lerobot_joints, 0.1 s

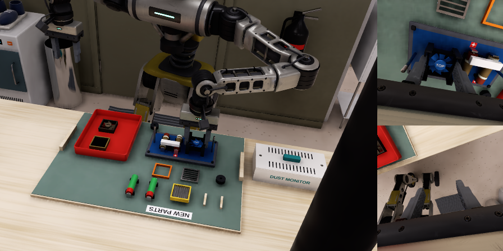R joints 129 66 -117 130 108 -88 50, 325 -246 1024, 0 0 -100, 17 -98 0, 60. L joints 79 64 -88 120 82 -86 72, 371 252 896, 0 0 -100, 26 -97 0, 49. Torso joints 401. Camera 1172 513 1614, -74 -27 -62, -40 91 8
{"right_j1.pos": 129.4, "right_j2.pos": 65.5, "right_j3.pos": -116.6, "right_j4.pos": 129.5, "right_j5.pos": 108.2, "right_j6.pos": -87.8, "right_j7.pos": 50.0, "right_grip.pos": 55, "left_j1.pos": 79.0, "left_j2.pos": 64.0, "left_j3.pos": -87.6, "left_j4.pos": 120.5, "left_j5.pos": 81.8, "left_j6.pos": -85.9, "left_j7.pos": 71.6, "left_grip.pos": 45, "t1.pos": 401.2}

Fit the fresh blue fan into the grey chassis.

{"right_j1.pos": 129.4, "right_j2.pos": 65.5, "right_j3.pos": -116.6, "right_j4.pos": 129.5, "right_j5.pos": 108.2, "right_j6.pos": -87.8, "right_j7.pos": 50.0, "right_grip.pos": 55, "left_j1.pos": 78.0, "left_j2.pos": 63.8, "left_j3.pos": -88.1, "left_j4.pos": 120.2, "left_j5.pos": 80.6, "left_j6.pos": -84.9, "left_j7.pos": 71.6, "left_grip.pos": 41, "t1.pos": 401.2}
